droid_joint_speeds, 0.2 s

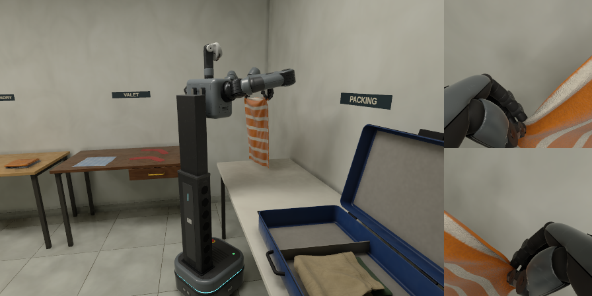R joints 82 76 -65 140 58 -95 98, 515 -137 615, 15 -6 -99, 95 -28 16, 0, tips 21 43 121, 25 61 126, 6 58 125, -13 51 121. L joints 52 61 -33 119 58 -76 37, 610 137 610, 15 -5 -99, -91 39 -16, 0, tips 17 -45 120, 25 -59 125, 6 -60 126, -13 -52 121. Torso joints 935. Base. Camera -1111 -1245 723, 69 68 -25, 70 -72 -2

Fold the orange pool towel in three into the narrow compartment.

[0.01, -0.06, -0.02, -0.03, -0.02, -0.02, 0.01, 1.00, 0.000, 0.000, 0.000, 0.000, 0.000, 0.000, 0.000, 0.000, 0.000, 0.000, 0.000, 0.000, -0.02, 0.02, 0.02, 0.00, 0.02, 0.01, -0.02, 1.00, 0.000, 0.000, 0.000, 0.000, 0.000, 0.000, 0.000, 0.000, 0.000, 0.000, 0.000, 0.000, 0.000, 0.000, 0.000, 0.59]
